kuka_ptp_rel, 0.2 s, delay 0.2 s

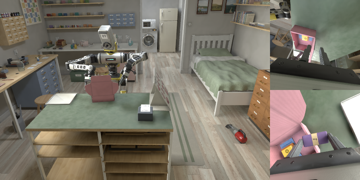R joints 89 44 -88 110 -117 87 -99, 501 -181 927, 43 -11 -90, -24 -97 0, 84. L joints 108 32 -105 64 -49 76 -57, 566 133 1021, 2 -50 -87, 99 10 -3, 30. Torso joints 358. Base. Camera 2218 257 1704, -91 0 -42, 2 100 -3

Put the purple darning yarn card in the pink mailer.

R: PTP_REL {A1 -0.34, A2 -6.91, A3 -0.15, A4 -2.63, A5 -0.28, A6 -0.70, A7 -1.27}
R: GRIP(81.2)
